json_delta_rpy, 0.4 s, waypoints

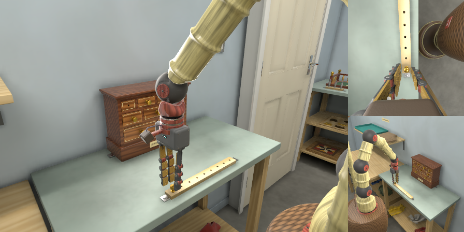R 379 257 49, -1 -1 -100, -96 -30 1, 30. Base. Camera -142 471 462, 86 -36 -35, -39 -92 0

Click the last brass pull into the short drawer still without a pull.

{"arm": {"position": {"x": 0.0, "y": 0.0, "z": -10.0}, "grip": 0.06}, "base": {"forward": 0.3, "left": 0.6, "turn_left": 0.0}}
